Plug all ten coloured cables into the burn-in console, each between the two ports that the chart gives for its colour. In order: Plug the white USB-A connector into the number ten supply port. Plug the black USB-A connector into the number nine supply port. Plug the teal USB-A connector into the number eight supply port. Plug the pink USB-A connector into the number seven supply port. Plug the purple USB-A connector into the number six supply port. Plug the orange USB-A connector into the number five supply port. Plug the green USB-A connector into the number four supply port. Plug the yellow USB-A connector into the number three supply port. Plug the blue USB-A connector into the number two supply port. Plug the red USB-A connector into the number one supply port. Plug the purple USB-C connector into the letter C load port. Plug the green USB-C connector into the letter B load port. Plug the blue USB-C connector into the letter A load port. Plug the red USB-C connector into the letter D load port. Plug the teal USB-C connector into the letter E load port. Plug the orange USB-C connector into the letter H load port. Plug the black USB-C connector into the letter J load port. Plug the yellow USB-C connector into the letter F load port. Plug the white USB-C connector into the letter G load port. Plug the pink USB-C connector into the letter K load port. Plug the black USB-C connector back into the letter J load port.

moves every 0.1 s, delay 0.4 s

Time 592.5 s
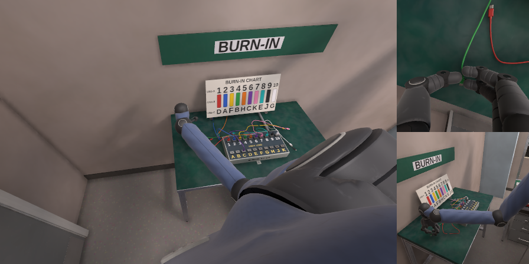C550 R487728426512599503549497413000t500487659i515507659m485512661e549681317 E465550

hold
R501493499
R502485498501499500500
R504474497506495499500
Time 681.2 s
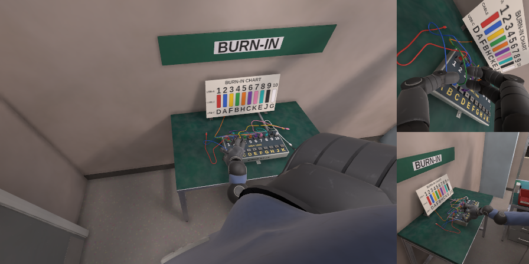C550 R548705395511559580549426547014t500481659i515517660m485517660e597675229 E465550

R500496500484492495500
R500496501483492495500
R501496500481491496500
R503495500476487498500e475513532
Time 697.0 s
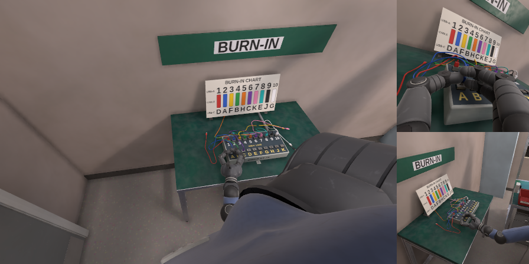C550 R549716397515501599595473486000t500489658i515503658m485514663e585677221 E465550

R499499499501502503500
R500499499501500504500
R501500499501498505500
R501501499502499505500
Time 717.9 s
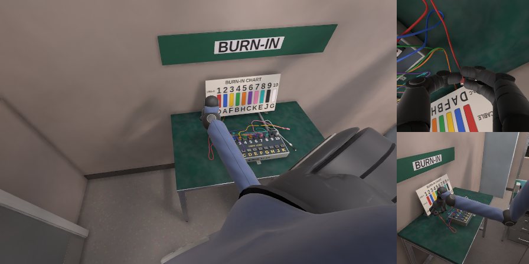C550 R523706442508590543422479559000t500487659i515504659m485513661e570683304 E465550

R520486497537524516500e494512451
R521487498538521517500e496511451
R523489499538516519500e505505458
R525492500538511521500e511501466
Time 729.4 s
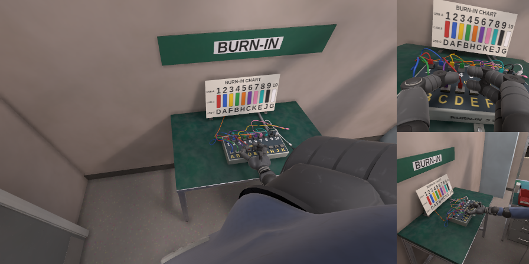C550 R575711402491527596599491512014t500481658i515517660m485518660e603666213 E465550

hold
hold
R497500499
R496501499t500500501
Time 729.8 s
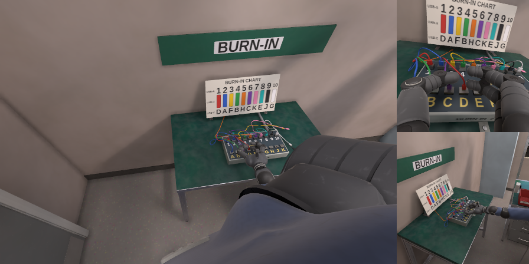C550 R574712403494531595599492509013t500482658i515517660m485518660e600668214 E465550

R496501500
R497501500
R498501500
R499501500m500499500
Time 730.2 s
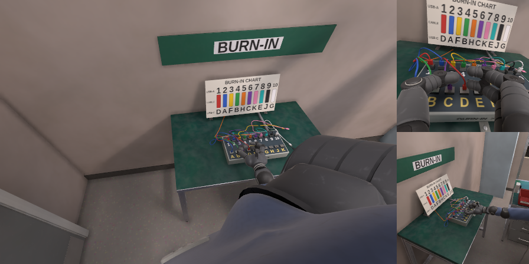C550 R573712402494531595599492509013t500482658i515517660m485518660e600668214 E465550

R499501499t500498501
R500501499
R500502498
Rt500498501m500499501
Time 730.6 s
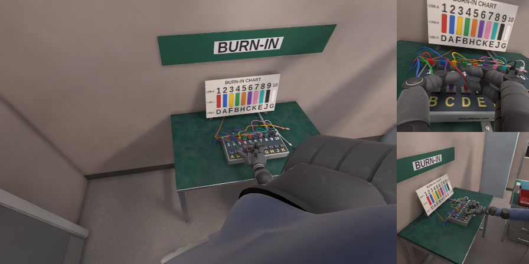C550 R572713403494531595599492509012t500483658i515517660m485518660e599668214 E465550

R500502498
hold
Rt500499500
R499502500
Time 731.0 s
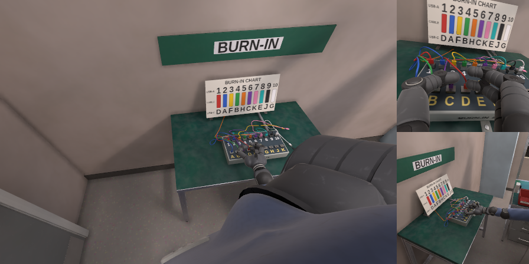C550 R573713402494531595599492509013t500482659i515517660m485517660e600668214 E465550

hold
hold
hold
R499503500
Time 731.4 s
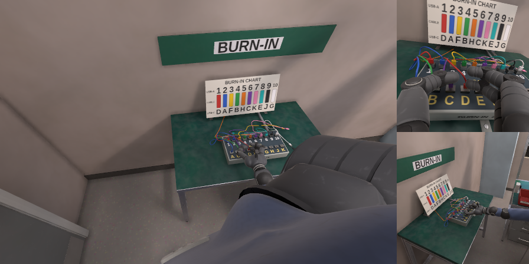C550 R573713402494531595599492509014t500481659i515517660m485517660e600668214 E465550

R500504500
R500505500m500501500
hold
R499506500499501500500t500501499
hold
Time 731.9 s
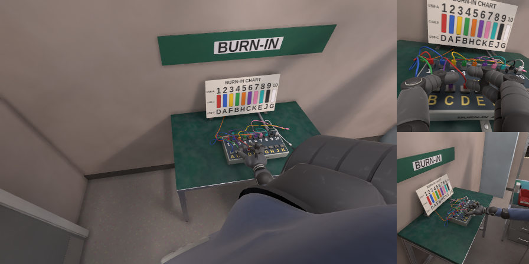C550 R573713402494530595599492509014t500481659i515517660m485517660e600668214 E465550

R500506499
R500506499
Rm500501502
hold
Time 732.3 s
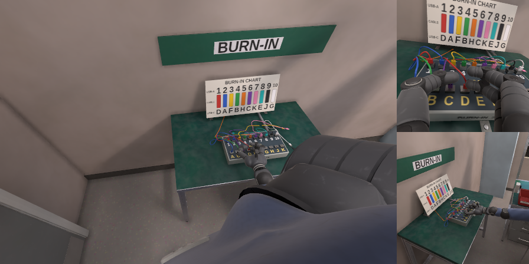C550 R573713403495531595599492508014t500481658i515517660m485517659e599668214 E465550

Rt500501500
hold
Rt500501500
R500504499t500500501m500500502
R500501499m500500503
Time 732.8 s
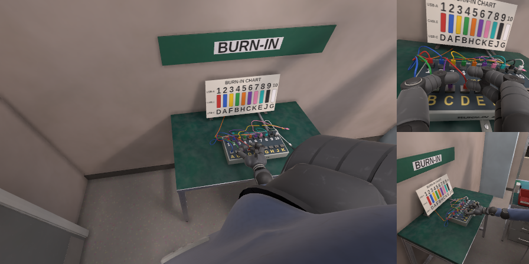C550 R573713403495531595599492508013t500482658i515517660m485517659e599668214 E465550

R501497499
R501494498t500501500m500501502
R500494498
R499496499m500500499
Rm500500498
hold
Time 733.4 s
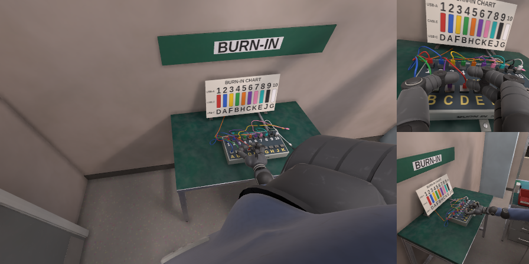C550 R574712402495531595599492508014t500481659i515517660m485517662e600668213 E465550

Rm500500499
R500497497t500492500i500508501m500508500
R500492494t500483499i500516500m500516500
R500484487500499499500t500480506i500523511m500523511e511490490
R500474480499498498500t500478516i500519515m500519515
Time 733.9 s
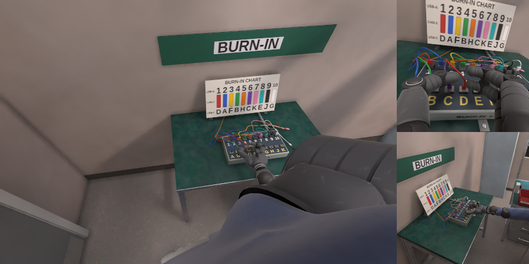C550 R574711402495531595599492508013t500482659i515517660m485517660e600667213 E465550

R500464478500497497500t500483517
R499455482502495497500i500505506m500505506
R495454498506493496500i500505504m500505504
R491458523510491495500t500496501m500505503
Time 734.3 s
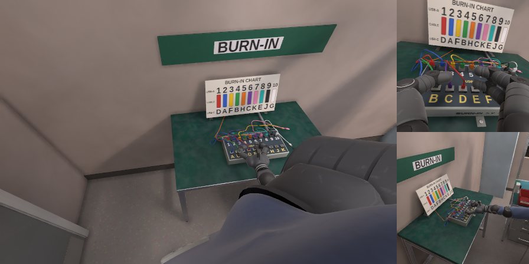C550 R574705396494532595599491509056t500461666i515539670m485539670e603663207 E465550

R487466544509491493500t500500499i500503502e527507546
R484476555504492490500e526512561
R483485555496496487500e521514568
R483491548487500485500
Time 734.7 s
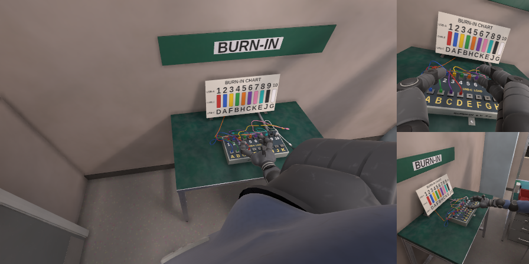C550 R572686397487525596597484518075t500450678i515547677m485547677e612658208 E465550

R484495542481503484500
R488498533480505486500
R491501523483505490500
R493503516485504492500
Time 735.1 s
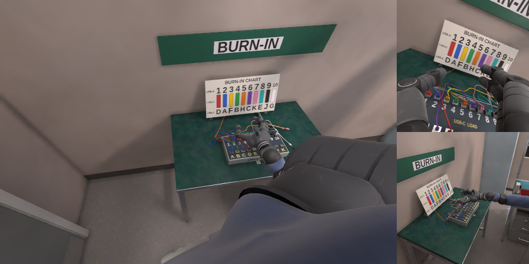C550 R566680418485532593591468525075t500450677i515548678m485548678e620664234 E465550

R494504514485504492500
R494504514485504492500e495503554
R494505515485505492500
R495507514485505492500
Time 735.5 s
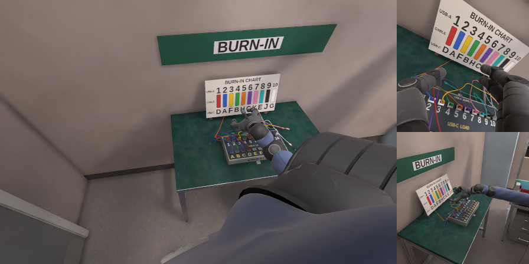C550 R562681430498556583587460529075t500450677i515548678m485548678e622667261 E465550

R494512512485505492500
R493514510484505492500
R493515510483505492500
R493516510483506492500e453511536
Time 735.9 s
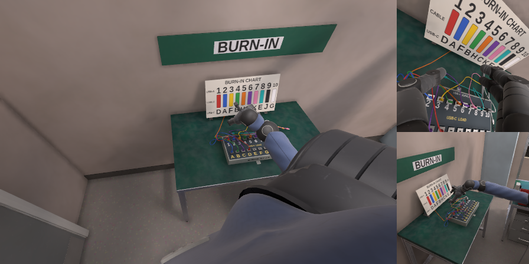C550 R561684436511571569584456531075t500451677i515548678m485548678e615671281 E465550

R494523511482507491500e479497543
R494539512478508489500
R495547511479508489500
R496541506486505492500
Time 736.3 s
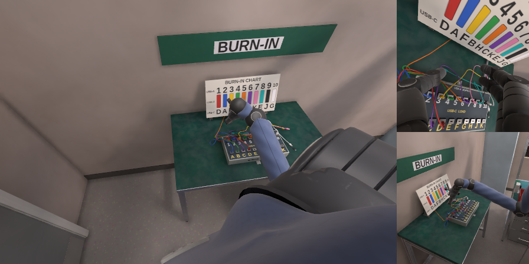C550 R560691440525583550581454536075t500450677i515548678m485548678e592679296 E465550

R497530501494502497500
R498518498
R499509497500500500500
R500503498500500500500
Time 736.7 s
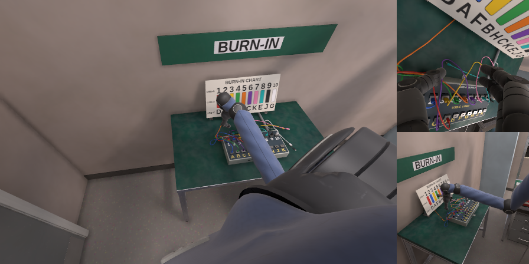C550 R559709444542588523578452540075t500451677i515548678m485548678e587675313 E465550

hold
hold
hold
hold
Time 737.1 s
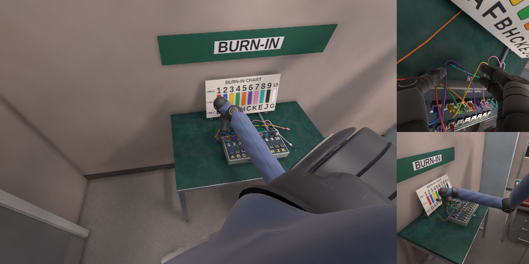C550 R559715444543588521578452540075t500451677i515548678m485548678e587675314 E465550

hold
R501496498
hold
hold
hold
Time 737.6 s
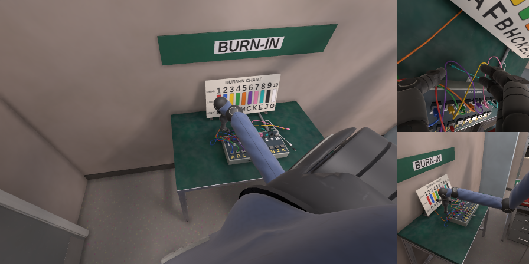C550 R559715444542588521578453540075t500451677i515548678m485548678e587675314 E465550

R499506496501504499500
R498514494501509498500
R498517493501511497500
R498515494501510497500
